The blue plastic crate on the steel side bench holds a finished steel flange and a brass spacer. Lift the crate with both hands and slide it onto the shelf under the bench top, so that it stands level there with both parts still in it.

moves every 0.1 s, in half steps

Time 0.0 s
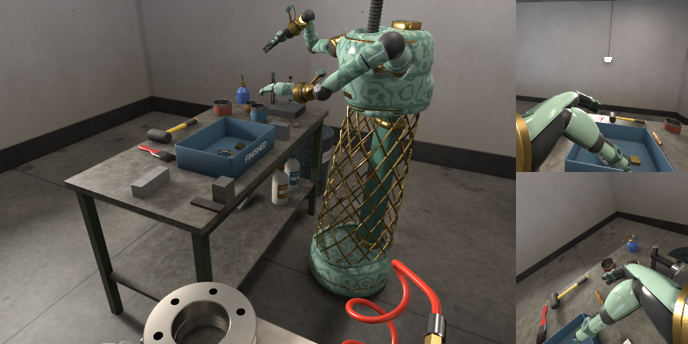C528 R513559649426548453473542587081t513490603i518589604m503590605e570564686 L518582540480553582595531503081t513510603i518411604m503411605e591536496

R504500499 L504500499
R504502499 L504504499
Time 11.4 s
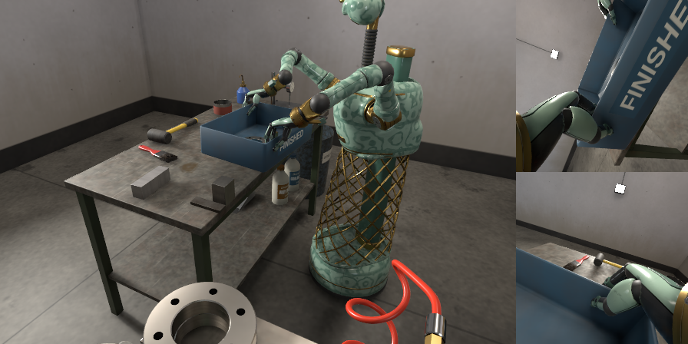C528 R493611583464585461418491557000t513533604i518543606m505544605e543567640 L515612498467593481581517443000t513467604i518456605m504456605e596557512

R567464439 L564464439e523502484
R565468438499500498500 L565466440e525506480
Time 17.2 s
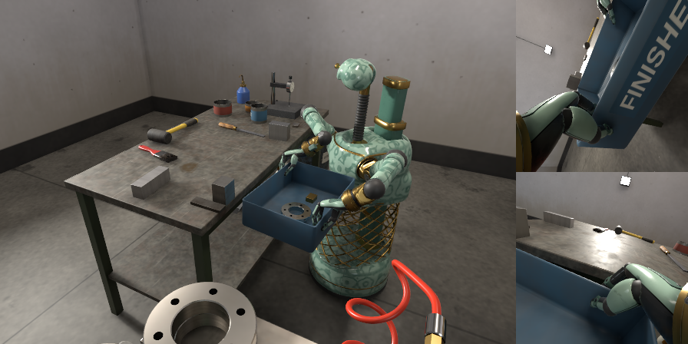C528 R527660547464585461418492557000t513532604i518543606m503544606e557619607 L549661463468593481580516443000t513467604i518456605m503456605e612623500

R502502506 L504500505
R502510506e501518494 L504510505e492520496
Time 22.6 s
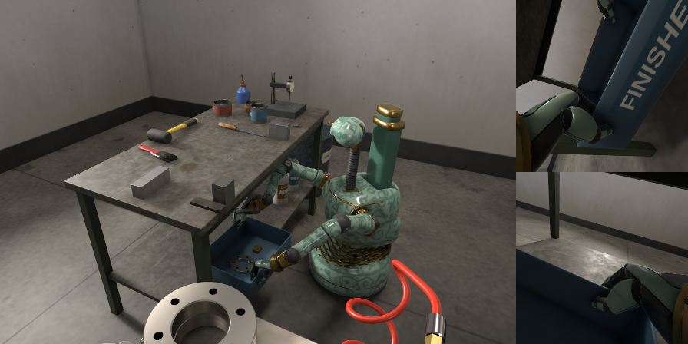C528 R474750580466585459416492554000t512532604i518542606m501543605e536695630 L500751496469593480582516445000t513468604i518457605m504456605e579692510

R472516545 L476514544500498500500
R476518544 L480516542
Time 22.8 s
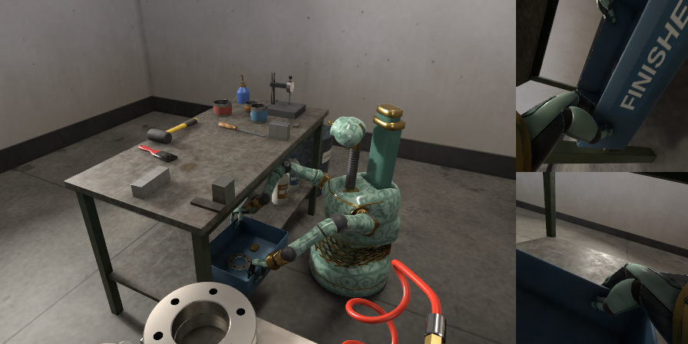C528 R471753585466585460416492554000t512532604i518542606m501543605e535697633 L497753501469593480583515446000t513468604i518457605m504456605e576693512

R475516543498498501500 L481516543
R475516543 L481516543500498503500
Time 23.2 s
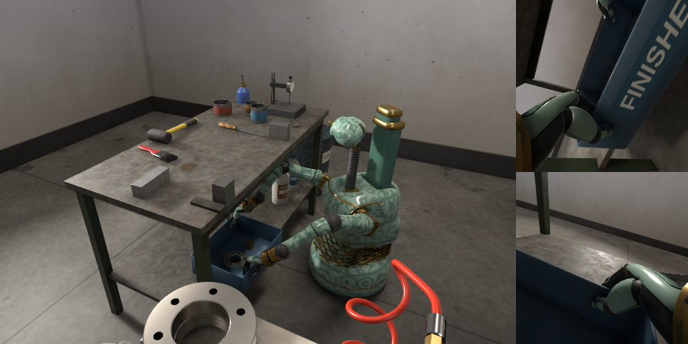C528 R465758594467585459415493553000t512532604i518543606m501543605e534700638 L492758510469593479583516447000t513468604i518457605m504456605e572695516

R475506546t507536477m503490494 L481504546500498500500
R476500547 L481498546
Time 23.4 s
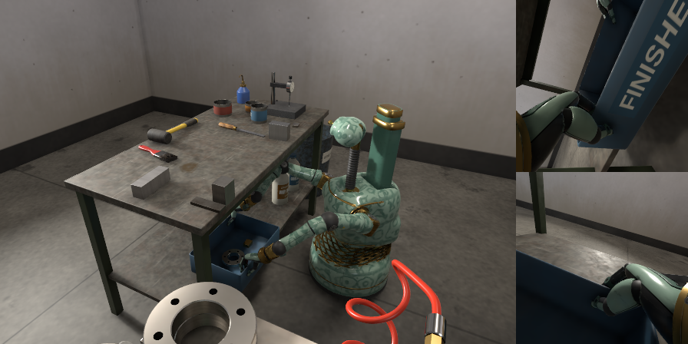C528 R462758599467585458415492553000t512532604i518543606m503544605e534702640 L489759515469593479584515447000t513468604i518457605m504456605e570696519

R475496548500498500500 L481496546
R473496547t506536477m500489493 L481496546501498502500
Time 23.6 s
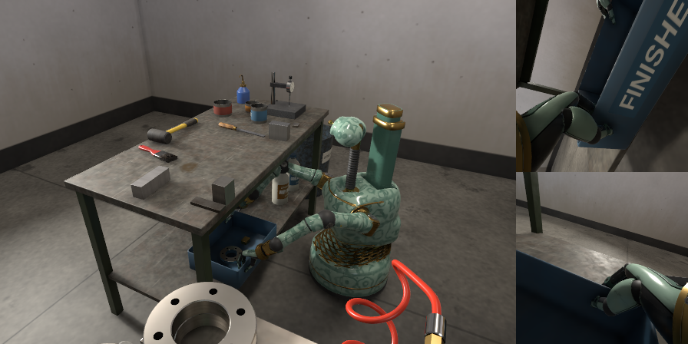C528 R459758604467585458415493552000t513532604i518543606m505543605e534703643 L487759521470593479584516448000t513468604i518457605m504456605e568697523

R473496547501498502500 L481496546
R476496547 L481496546498498501500
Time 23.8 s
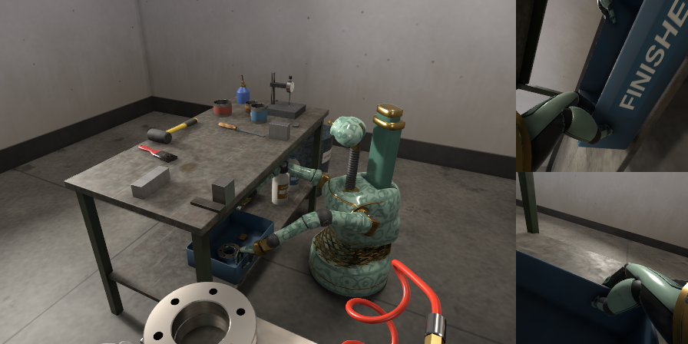C528 R456758609467585458414492551000t512532604i518543606m502543605e534704644 L484759526470593479584516448000t513468604i518457605m504456605e566697527

R476496547 L481496546
R476496547500498500500i497475485m502490495 L482496545
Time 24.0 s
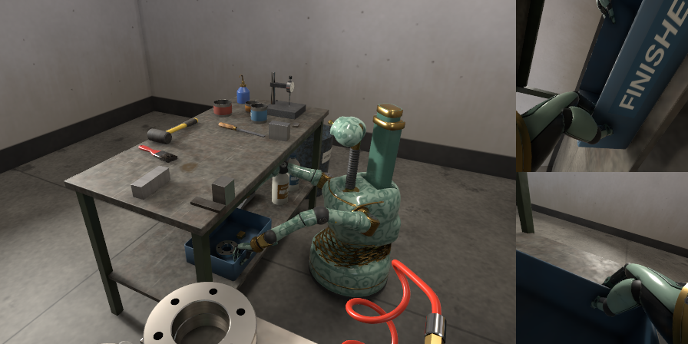C528 R453758614468585458414492551000t512532604i518542606m502543605e534705646 L481759531470593478584515449000t513468604i518457605m504456605e564699531

R480496542 L484496541501498502500
R483496537 L489496534
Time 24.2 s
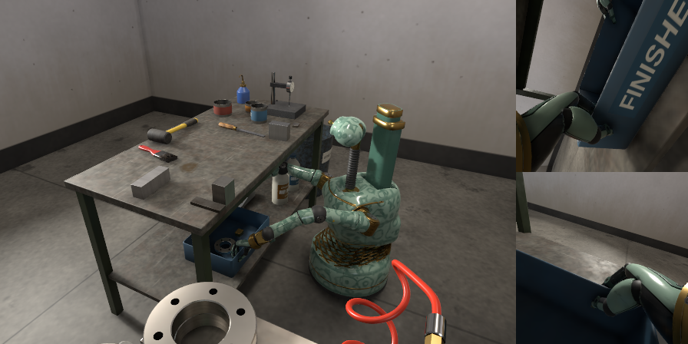C528 R450758618468585458414493550000t512532604i518543606m501543605e534706647 L479759536470593478585516450000t513468604i518457605m504456605e562700536

R488498527 L492496525
R494498518 L495496517500500500500
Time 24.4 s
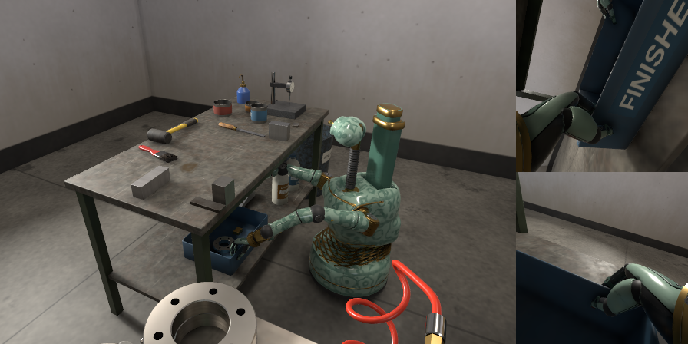C528 R449758621468585458414492550000t512532604i518542606m501543605e534708647 L478759538470593478585516450000t513468604i518457605m504456605e562702538

R499496511 L499496508
hold
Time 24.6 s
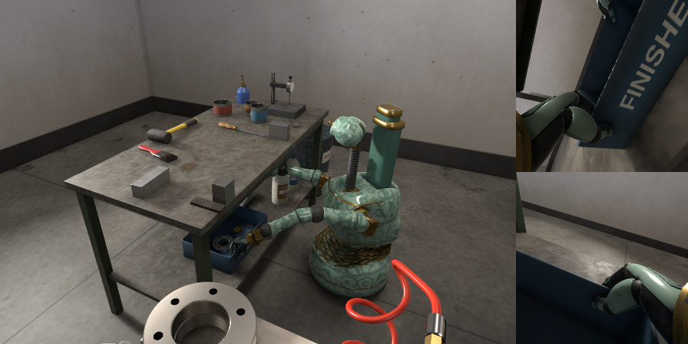C528 R448758621468585458414492550000t512532604i518542606m501543605e533709647 L478759539470593478585516450000t513468604i518457605m504456605e561703539

hold
R504498499
hold
R504502499t504528486i498480490m503492496 L505502496t502473487i498519490m501511494
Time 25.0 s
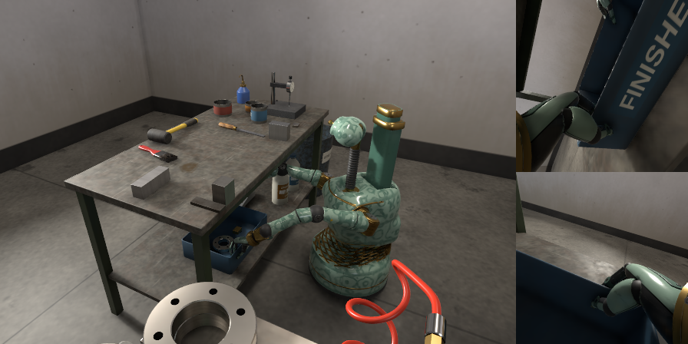C528 R448758621468585458414492550000t512532604i518542606m501543605e533709647 L478759539470593478585516450000t513468604i518457605m504456605e561703539

Rt501511496i499493497m501497498 Lt500490497i499507497m500504498
Rt500499500i500501500m499501500 Lt500501500i500499500m500499500
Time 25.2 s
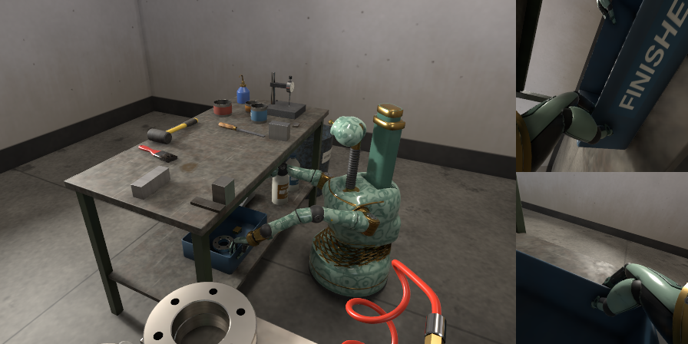C528 R448758622467585458414492550000t512531604i518543606m503544605e533709647 L478759539470593478585516450000t512468604i518456605m501456605e561703539

Rt500498500i500502500m499502500 Lt501502500i500498500m502498500
Rt500497500i500503500m499503500 Lt500503500i500497500m501497500
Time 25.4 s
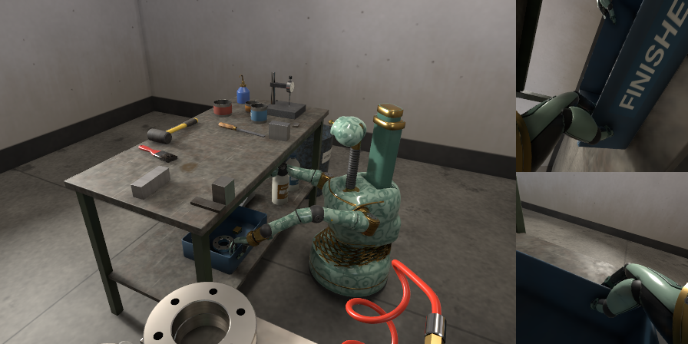C528 R448758622467585458414492550002t512529605i518544606m501544605e533709647 L478759539470593478585516450002t513469604i518455605m502455605e561703539

Rt500497500i500504500m499504500 Lt500504499i500497499m500496499
Rt500489500i500513500m500512500 L504500499t500511500i500487500m500488500
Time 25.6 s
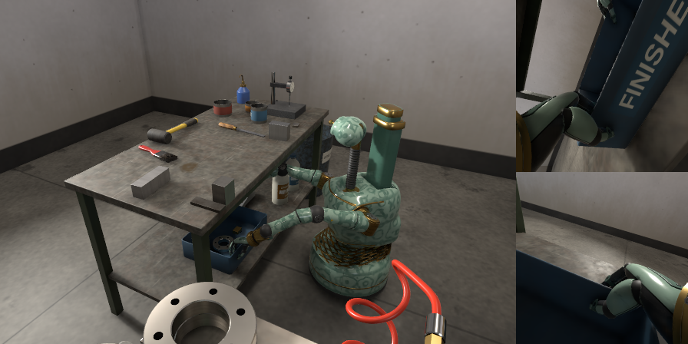C528 R448759622468585458414492550006t512528604i518546606m501547605e533709647 L478759539470593478585516450006t513471604i518453605m503452605e561703539

Rt500483500i500519500m501519500 Lt500518500i500480500m501484500
Rt500482500i500522500m502520500 Lt500518500i500479500m501481500
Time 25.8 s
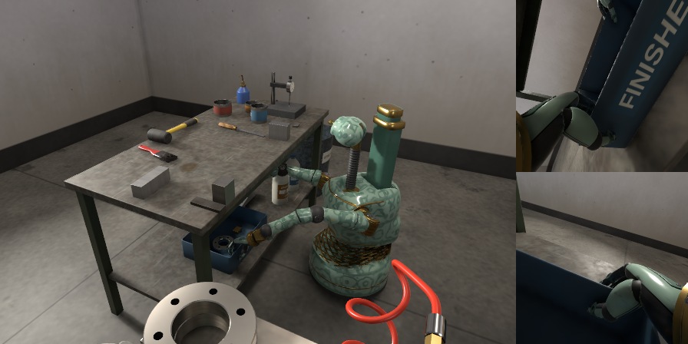C528 R448759621468585458414492550024t512520605i518556606m501556605e533709647 L478759539470593478585516450024t513480604i518443605m503443605e561703539

Rm502515500 Li500487500m500486500
Rt501494500 L504500499t500506500
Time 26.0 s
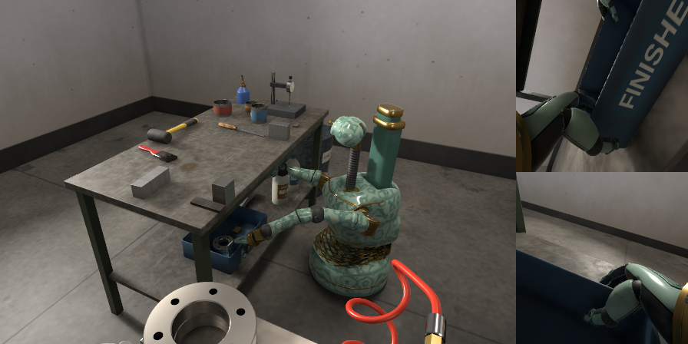C528 R448759621468585458414492550042t512511605i518566606m502566605e533709647 L478759539470593478585516450042t513488604i518433605m504435605e561703539

Rm501503500
hold
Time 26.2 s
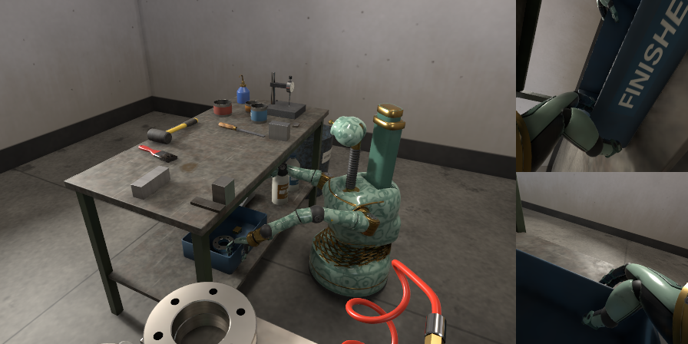C528 R448759621468585458414492550050t513508605i518571606m503571605e533709647 L478759539470593478585516450050t513492604i518430605m503430605e561703539

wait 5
R504498499 L503498500
R504492499 L506494501
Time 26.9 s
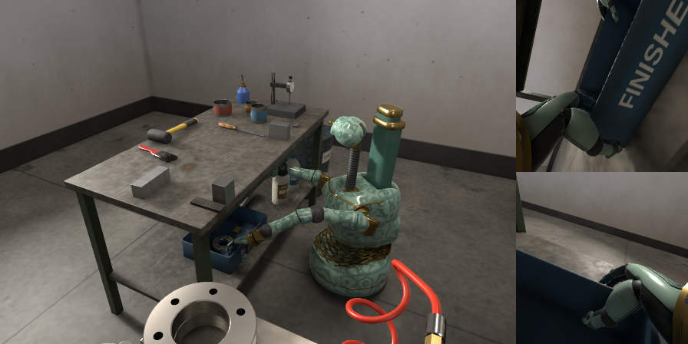C528 R448759621468585458414492550051t513508605i518571606m503571605e533709647 L478759539470593478585516450050t513492604i518430605m503430605e561703539

R506486501 L506488501
R508478504 L508478501
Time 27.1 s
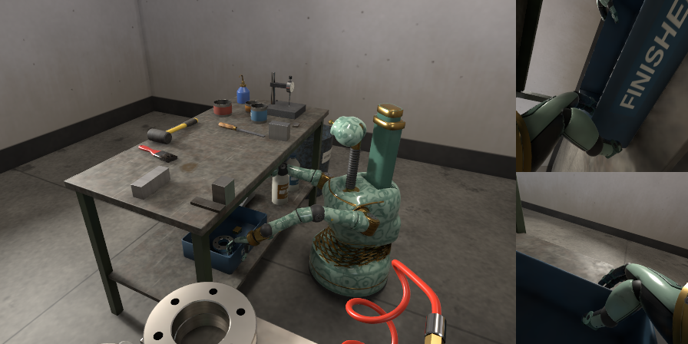C528 R448757621468585458414492550051t513508605i518571606m503571605e534708647 L478757539470593478585516450050t513492604i518430605m503430605e561702539

R511470507 L510468503
R512456508 L514458502
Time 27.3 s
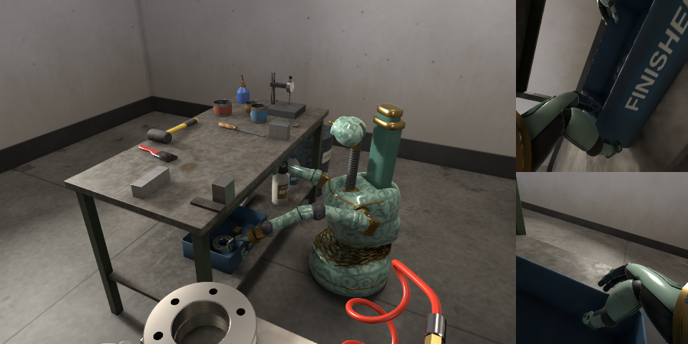C528 R449755622468585458414492550051t513508605i518571606m503571605e534706649 L479755539470593478585516450050t513492604i518430605m503430605e562699540

R514446512 L517448502
R518438513 L523442500
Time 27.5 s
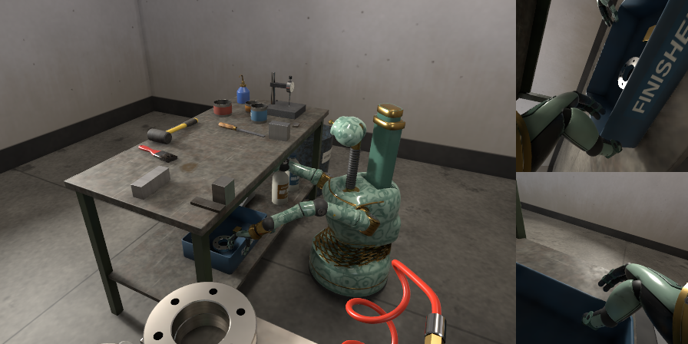C528 R450748624468585458414492550051t513508605i518571606m503571605e536703651 L480748539470593478585516450050t513492604i518430605m503429605e564695540

R522434511 L529440495e523456513
R526434510 L537442489e529454505
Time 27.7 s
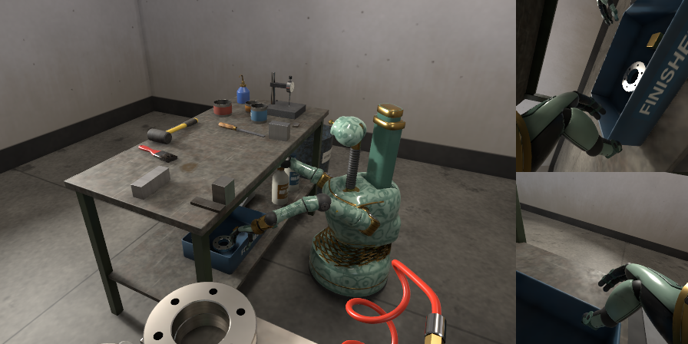C528 R453741625468585458414492550051t513508605i518571606m503571605e538700654 L483742539470593478585516450050t513492604i518430605m503429605e567689541

R529438510 L545450482e535452493
R527448509 L545464477
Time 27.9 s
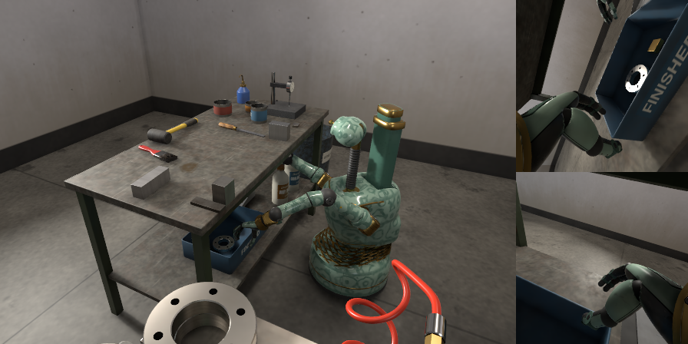C528 R455736626468585458414492550051t513508605i518571606m503571605e541696656 L487737538469593478585516450050t513492604i518430605m503429605e572683541

R525462506 L543478476
R520476502 L534490478
